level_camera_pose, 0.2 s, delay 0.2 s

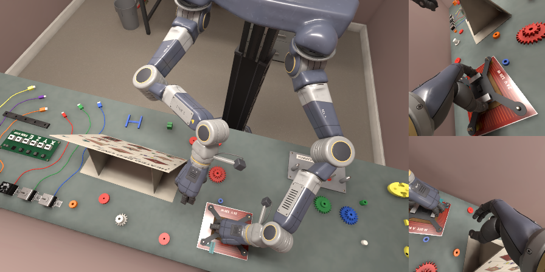R -6 708 173, 0 100 0, -51 0 -86, 28, tips 15 25 125, 23 69 125, 6 68 125, -10 40 66, -22 39 59. L 117 876 77, -1 100 -1, 97 1 -23, 77, tips 15 -3 125, 24 -95 127, 6 -94 125, -10 -43 56, -22 -41 51. Base. Camera 921, 3 88 47, 100 -3 0
R498677293500600500449500414028t500500500i500500500m500500500r500500500l500500500 L529719269499600499597501477077t500500500i500500500m500500500r500500500l500500500 B500500500

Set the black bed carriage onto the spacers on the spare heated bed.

R498677293500600500449500414029t499500500i500499500 L544719266499600499597500477062t502473499i500507501m500519498r500501500
